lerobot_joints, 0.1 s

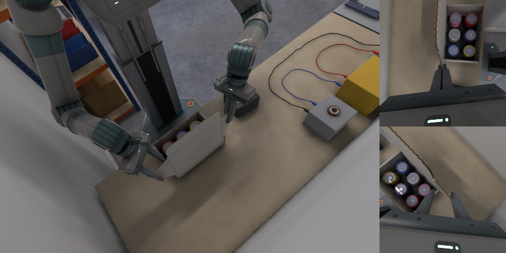R joints 1 23 -6 122 33 -95 -17, 496 -254 152, 32 23 -92, 62 -79 2, 52. L joints 29 24 -49 114 44 -94 -19, 495 55 159, 9 -28 -95, -98 -21 -3, 2. Torso joints 916. Base. Camera 818 -243 908, -45 19 -87, 60 79 -14
{"right_j1.pos": 1.4, "right_j2.pos": 23.1, "right_j3.pos": -6.4, "right_j4.pos": 122.3, "right_j5.pos": 32.8, "right_j6.pos": -95.5, "right_j7.pos": -16.7, "right_grip.pos": 40, "left_j1.pos": 28.8, "left_j2.pos": 24.3, "left_j3.pos": -49.2, "left_j4.pos": 113.6, "left_j5.pos": 43.8, "left_j6.pos": -93.9, "left_j7.pos": -18.9, "left_grip.pos": 2, "t1.pos": 915.7, "forward.pos": 0.0, "left.pos": 0.0, "turn_left.pos": 0.0}

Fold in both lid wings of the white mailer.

{"right_j1.pos": -1.2, "right_j2.pos": 23.0, "right_j3.pos": -6.5, "right_j4.pos": 125.4, "right_j5.pos": 32.0, "right_j6.pos": -95.6, "right_j7.pos": -15.6, "right_grip.pos": 40, "left_j1.pos": 28.6, "left_j2.pos": 24.2, "left_j3.pos": -49.1, "left_j4.pos": 113.7, "left_j5.pos": 43.6, "left_j6.pos": -94.0, "left_j7.pos": -18.4, "left_grip.pos": 0, "t1.pos": 915.6, "forward.pos": 0.0, "left.pos": 0.1, "turn_left.pos": 0.0}
